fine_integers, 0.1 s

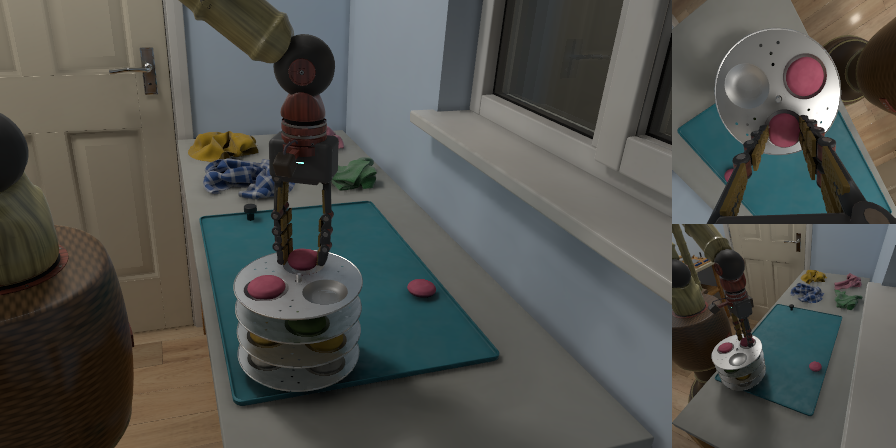R 443 -240 188, 0 0 -100, -75 67 0, 46. Base. Camera 94 -964 617, 44 79 -43, 88 -48 3
44256,-23963,18784,12816,-28657,-20,4612,0,0,0

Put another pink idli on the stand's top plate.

44270,-23943,18319,12820,-28658,-8,6219,-14,24,1
